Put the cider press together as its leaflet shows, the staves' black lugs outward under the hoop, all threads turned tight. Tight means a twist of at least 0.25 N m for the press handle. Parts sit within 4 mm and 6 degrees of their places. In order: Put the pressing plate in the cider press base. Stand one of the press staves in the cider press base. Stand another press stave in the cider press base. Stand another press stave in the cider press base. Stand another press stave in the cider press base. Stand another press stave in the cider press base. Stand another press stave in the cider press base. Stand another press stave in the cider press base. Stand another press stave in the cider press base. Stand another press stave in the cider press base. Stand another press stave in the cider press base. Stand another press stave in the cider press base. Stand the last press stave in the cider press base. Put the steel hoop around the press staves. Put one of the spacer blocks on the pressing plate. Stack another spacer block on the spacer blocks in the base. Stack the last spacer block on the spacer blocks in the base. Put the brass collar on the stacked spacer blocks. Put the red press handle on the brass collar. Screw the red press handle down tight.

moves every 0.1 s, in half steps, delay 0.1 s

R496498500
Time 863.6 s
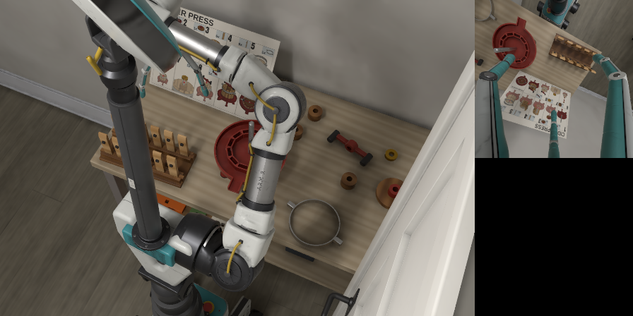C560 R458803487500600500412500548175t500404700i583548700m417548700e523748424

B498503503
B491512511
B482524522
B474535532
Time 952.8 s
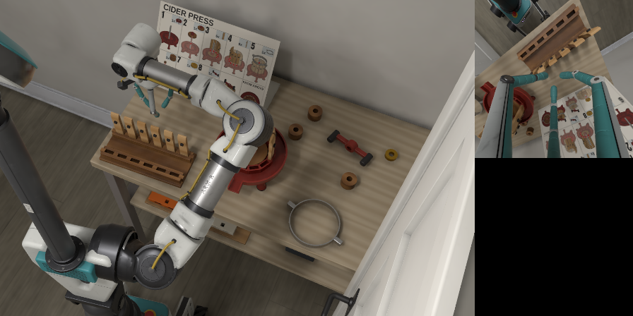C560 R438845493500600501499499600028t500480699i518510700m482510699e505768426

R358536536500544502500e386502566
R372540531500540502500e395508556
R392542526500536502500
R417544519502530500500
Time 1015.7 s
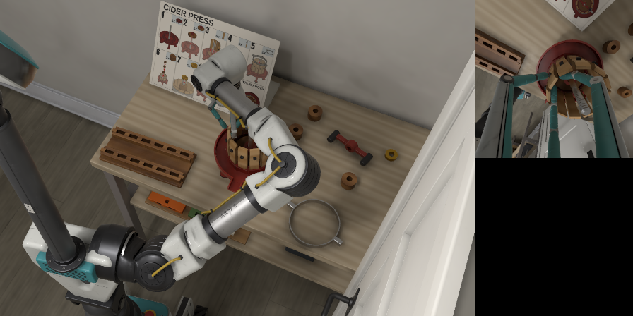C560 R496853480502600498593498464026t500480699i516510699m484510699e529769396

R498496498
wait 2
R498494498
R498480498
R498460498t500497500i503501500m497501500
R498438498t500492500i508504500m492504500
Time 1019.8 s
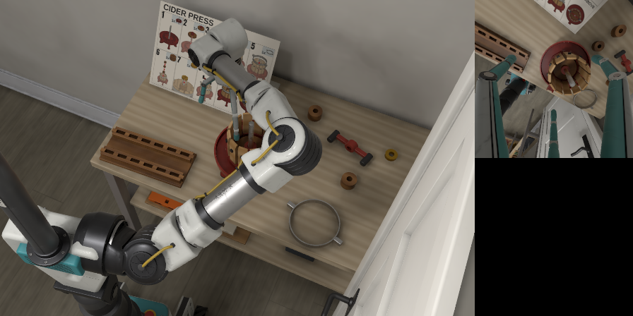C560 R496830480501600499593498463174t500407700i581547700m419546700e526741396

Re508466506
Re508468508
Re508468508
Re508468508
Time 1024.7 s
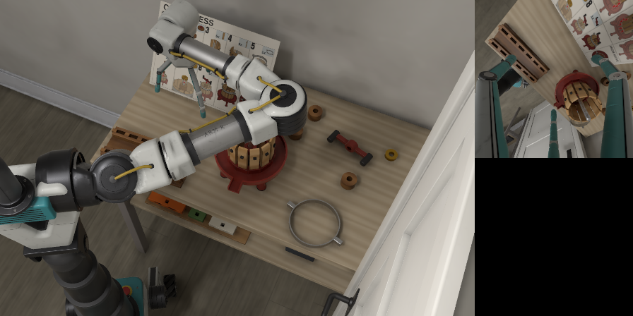C560 R468830495500600500600500494174t500407700i581547700m419546700e525755424

R612502402498504500500
R612502402498504500500
R614502402498504498500e500586362
R612502402498504498500e492556365
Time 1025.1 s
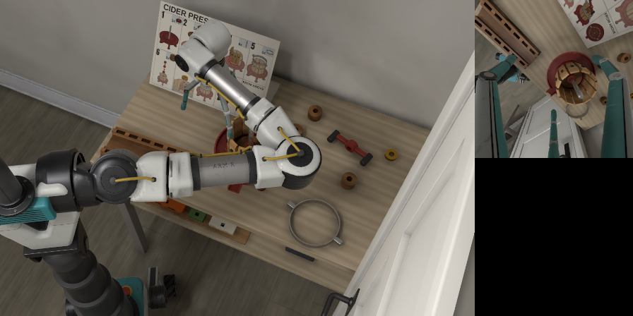C560 R487831479500600500600500491174t500407700i581547700m419546700e531773399

R614502402498506498500e488518359
R614500402e484484361
R614500402500504498500e478458364
R614504404500504498500e471458372
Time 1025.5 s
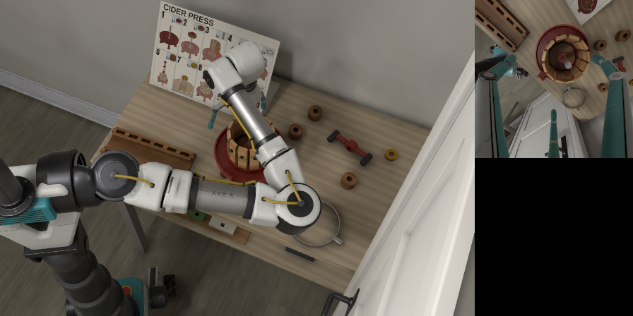C560 R505832465500600500599500489174t500407700i581547700m419546700e529779376

R614512406500504498500
R609532410500506498500
R601554416
R588572425498504498500e470512434
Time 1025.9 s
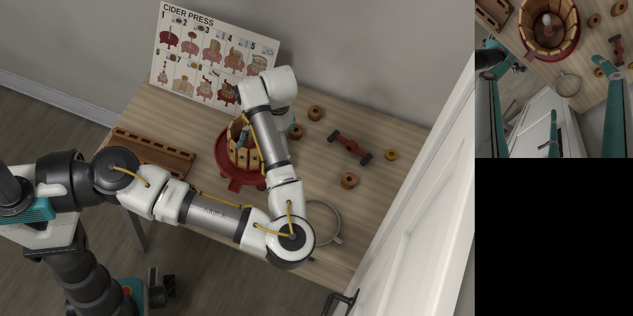C560 R527834447500600500599500486174t500407700i581547700m419546700e524774355

R574580436498504498500e475516450
R559586447
R551588457500504500500
R544592460e489512483
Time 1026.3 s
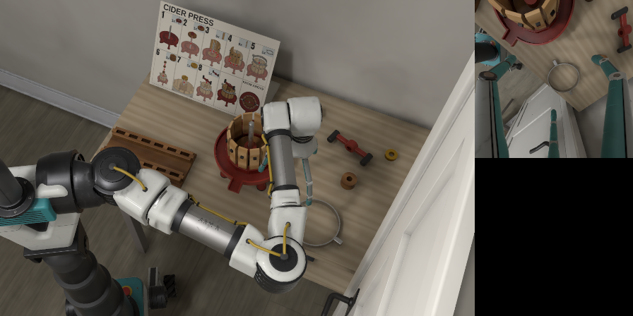C560 R541847436500600500599500484174t500407700i581547700m419546700e519776346

R542592464e492518492
R540594466500504498500e494522496
R540594466
R540594464500504498500
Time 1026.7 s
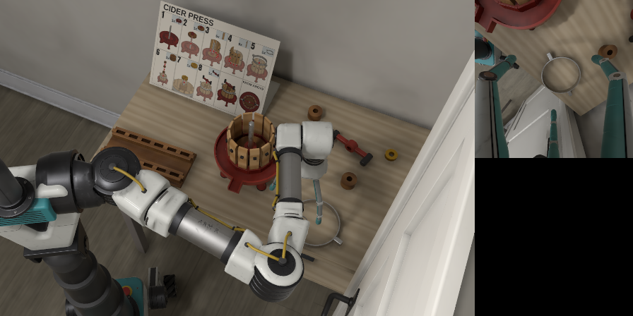C560 R548861430499600500598501483174t500407700i581547700m419546700e517778343

R538590466
R534578470502502498500e500522506
R527564476
R517538485
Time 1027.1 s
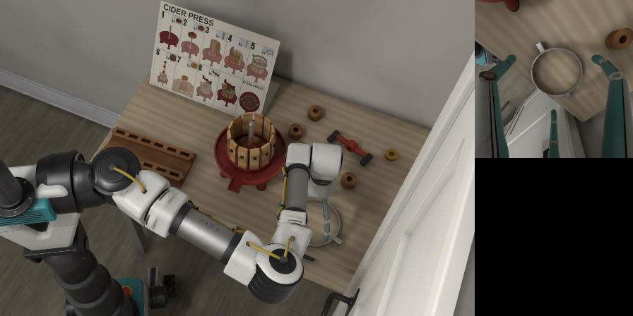C560 R556879423500600500598500481174t500407700i581547700m419546700e517780343

R506518492
R500502500500502500500
R496498502
hold
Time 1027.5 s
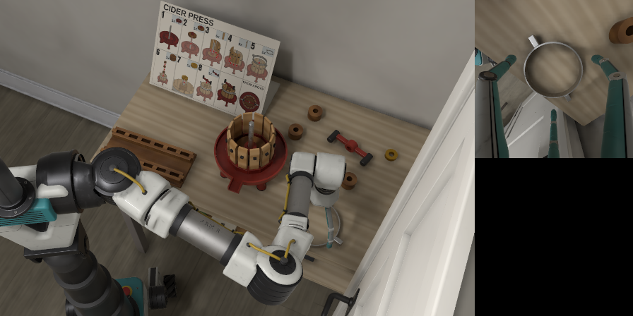C560 R558884421500600500598500480174t500407700i581547700m419546700e517782343

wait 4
R498498500
hold
R498498502
hold
hold
R496514502
R496530502
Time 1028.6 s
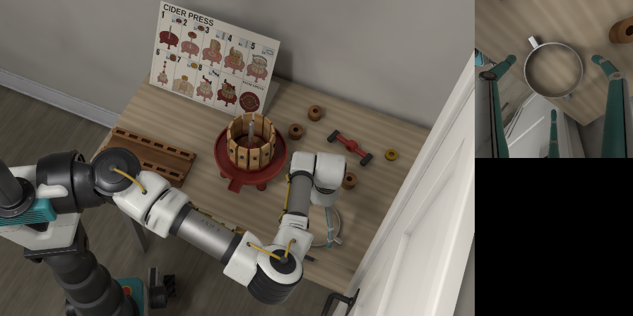C560 R558884422500600500598500479174t500407700i581547700m419546700e517782343

R496544502
R498548502e507520520
R498542502500498498500e507520520
R498532500t500502500i499499500m502499500e505518516
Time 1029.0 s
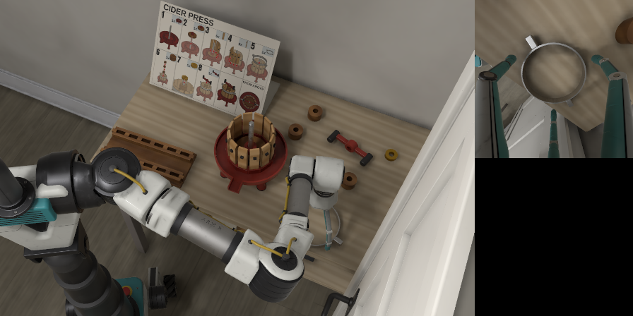C560 R558891422499600500598501479174t500407700i581547700m419546700e518783345

R498520500t500507500i494496500m507497500
Rt500511500i491494500m510495500
R496500500500500500500t500510499i491495499m509495499
Rt500504500i495497501m506496501
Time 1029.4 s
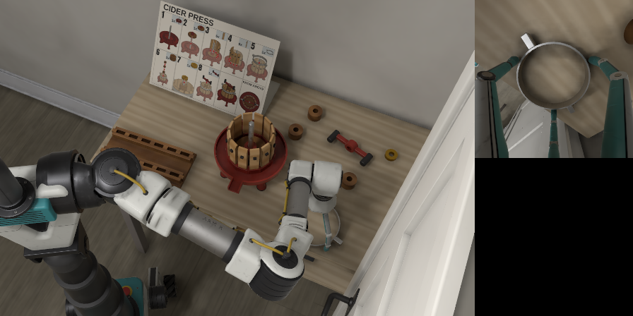C560 R558895422500600500598500480162t500412700i576544700m424544700e518785346

Rt500518503i477487504m525485504
R498492502t500536504i454473503m547472503
R496474504t500546502i442467498m559465498
R494448508t500547501i440465497m561464496
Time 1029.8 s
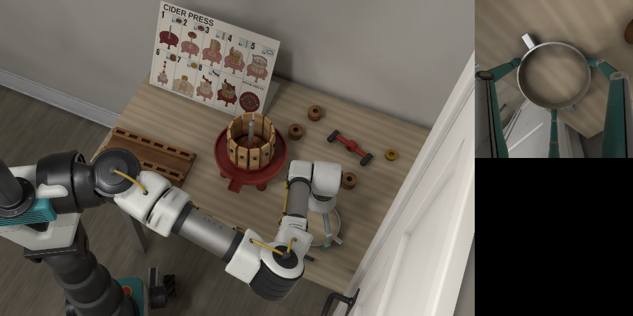C560 R558895422500600500598500480149t500419700i570540701m430541700e518785346

R483414517500496500500t500547501i439465497m561463496e499480490
R470388526500492500500t500545501i440464497e500476492
R460372540500488500500t500543502i443466498m558464497e504474498
R455366546500486500500t500542502i444467498m556465498e510472509
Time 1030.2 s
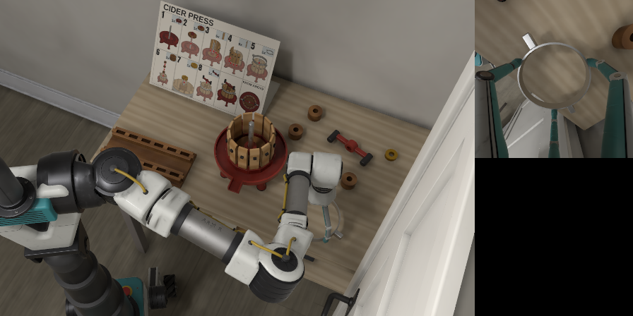C560 R556884424500600500598500482148t500420700i569541701m431541700e517782344

R453366549498486500500t500541502i445467498m555466498e511478513
R453366549498486500500e515480521
R453366551500486500500e518480529
R449368553500486502500t500540502i446468499e522482537
